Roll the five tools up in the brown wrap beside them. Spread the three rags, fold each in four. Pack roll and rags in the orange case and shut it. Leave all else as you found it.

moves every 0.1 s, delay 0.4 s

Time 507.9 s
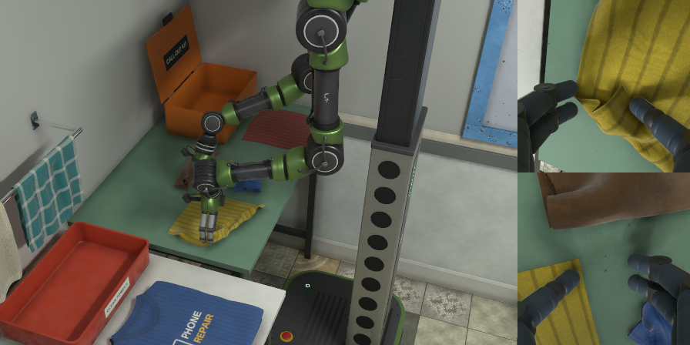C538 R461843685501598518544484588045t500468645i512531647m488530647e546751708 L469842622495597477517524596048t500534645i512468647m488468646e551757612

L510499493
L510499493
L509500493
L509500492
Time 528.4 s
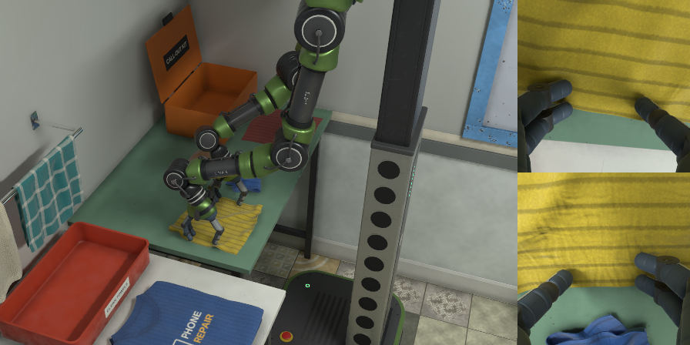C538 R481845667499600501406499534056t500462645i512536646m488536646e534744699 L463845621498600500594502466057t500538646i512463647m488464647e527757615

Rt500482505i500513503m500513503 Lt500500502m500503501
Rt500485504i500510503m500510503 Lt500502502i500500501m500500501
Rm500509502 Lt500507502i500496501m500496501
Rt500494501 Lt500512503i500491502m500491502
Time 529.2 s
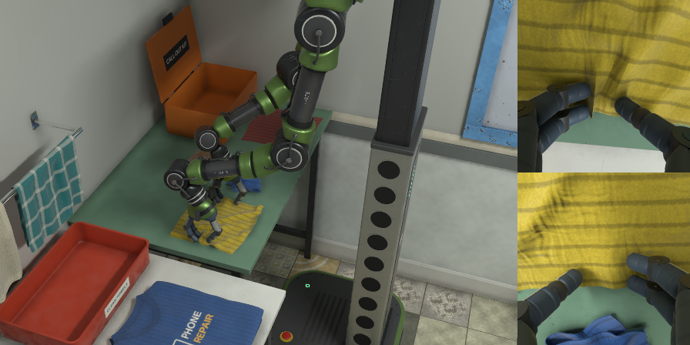C538 R481845667498600501406498534041t500471645i512529647m488529647e535744699 L463845621498600501594502466025t500520643i512478645m488479645e527757615

hold
Rt500500501i500499500m500499500 Lt500499500i500502500m500502500
Rt500509498i500493498m500493498 Lt500488498i500508499m500509498
Rt500517496i500486497m500486497 Lt500480495i500514497m500515496
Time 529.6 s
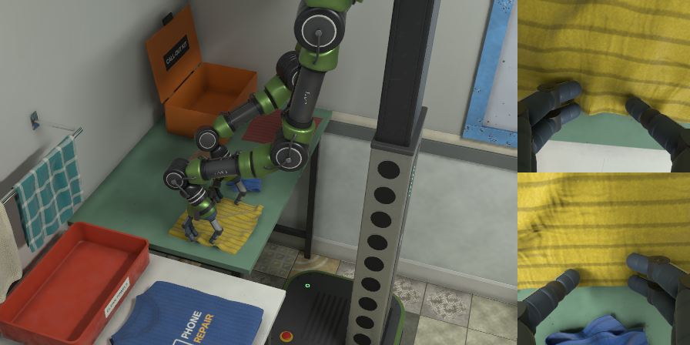C538 R481845667499600501406498534044t500469645i512529647m488530647e534744699 L463845621498600501594502466042t500530645i512471646m488471647e527757615

Rt500522492i500483495m500483495 Lt500479494i500516496m500516496
Rt500518494i500485496m500485496 Lt500484494i500514496m500514496
R501501501t500511497i500489498m500489498 L501500501t500490497i500510498m500510498
Rt500503501i500495500m500495500 L501501501t500493499i500508499m500508499
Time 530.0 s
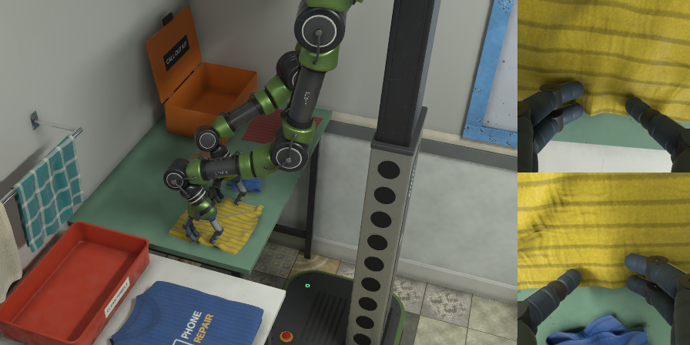C538 R481845667499600501406499534036t500473645i512526646m488526646e534744699 L463845621499600500594502466033t500526644i512475646m488476646e527757615

Rt500489506i500508504m500508504
Rt500496503i500502502m500502502 Lt500498501i500504500m500503500
Rt500503500i500498500m500498500 Lt500501503i500501501m500501501
Rt500511496i500491497m500491497 Lt500495500i500506499m500506499
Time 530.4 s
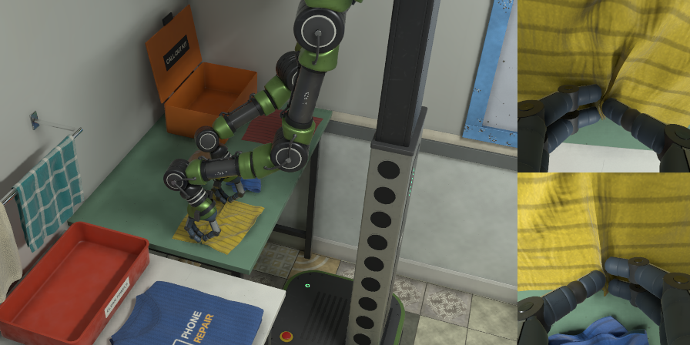C538 R481845667499600501406498534000t500493639i512509642m488509642e534744699 L463845621498600501594502466000t500506639i512491642m488491642e527757615

Rt500513495i500490497m500490497 Lt500493498i500508498m500508498
R501500500i500491497m500491497 Lt500494498i500507498m500507498
Lt500493497i500508497m500508497
Rt500510496i500491497m500491497 Lt500492497i500509497m500509497
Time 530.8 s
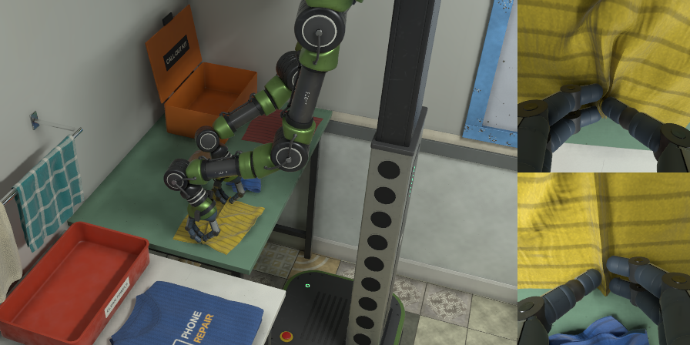C538 R481845667498600501406498534002t500491641i512510644m488511644e534744699 L463845621498600501594502466000t500507641i512491644m488491644e527757615

Lt500491496i500510496m500510496
Ri500490496 Lt500490496i500511496m500511496
Rt500511495m500491497 Lt500489495
L502501500
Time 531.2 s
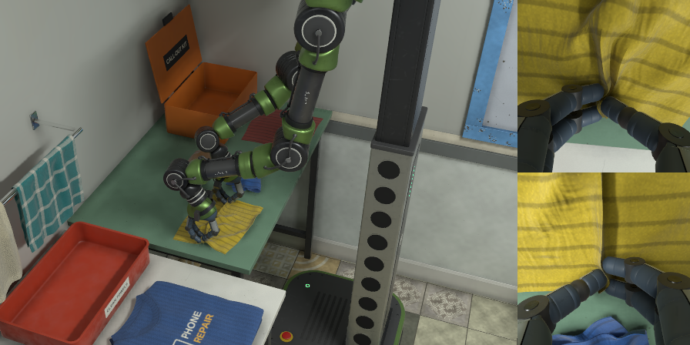C538 R481845667498600501406498534000t500495641i512507644m488507644e534744699 L463845621498600501594502466000t500505641i512492644m488493644e527757615

Ri500489496m500490496 Li500511495m500511495
Rt500512494
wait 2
R501499500t500510495i500491496m500492497
R502498500t500502499i500498499m500499499
R502497500t500488503i500510502m500511502
R503495500500500501500t500488504m500510503
R504495500t500480503i500517502m500517502
R505496499501500502500t500493501i500506501m500506501
R505498499t500489500i500510500m500510500
Rt500488500i500512500m500512500
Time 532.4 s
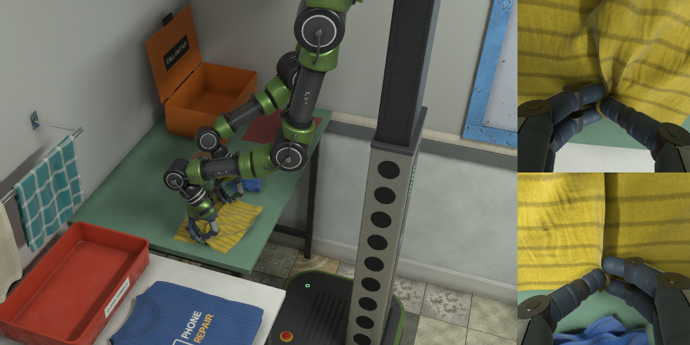C538 R481845667498600501406498534005t500489643i512511645m488511645e536745699 L463845621498600501594502466000t500505641i512492644m488493644e527757615

R502499500500500501500
Rt500494500
hold
hold
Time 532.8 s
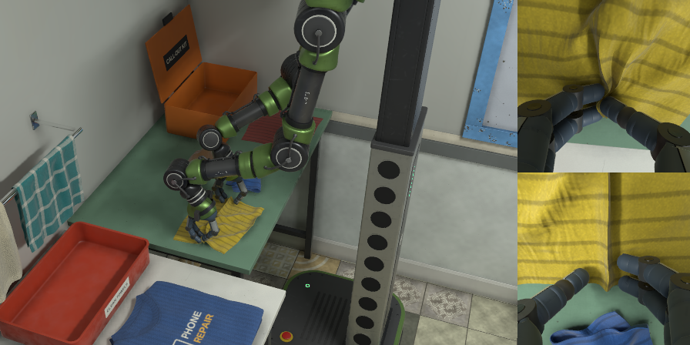C538 R482844666497600502406496534032t500474645i512524646m488524647e539747700 L463845621498600501594502466000t500505641i512492644m488493644e527757615

hold
R503500499t500502500i500498500m500498500
R504501498t500507499i500495499m500495499
R505502497t500503500i500498500m500498500
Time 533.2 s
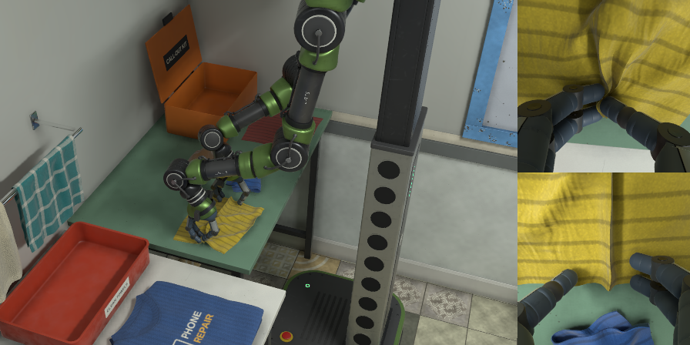C538 R483844666496600502406496534049t500466645i512533647m488533647e540747700 L463845621498600501594502466000t500505641i512492644m488493644e527757615

R504503498t500510498i500492499m500492499
R504503499t500498501i500500501m500500501
R502502499
R502502500t500494501
Rt500498501i500499500m500499500
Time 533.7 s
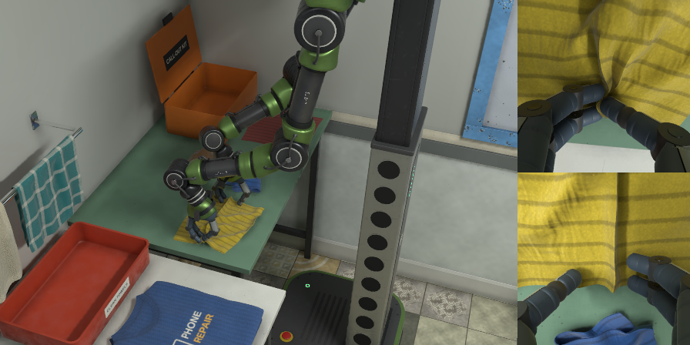C538 R484844665496600502406496534042t500471645i512530646m488530646e540747700 L463845621498600501594502466000t500505641i512492644m488493644e527757615

R501502501t500503500i500496499m500495499
R500502502t500501501i500496500m500496500
R498502503t500503501i500495500m500495500
R497502503t500503501i500495500m500495500
R497503503t500504501i500495500m500495500
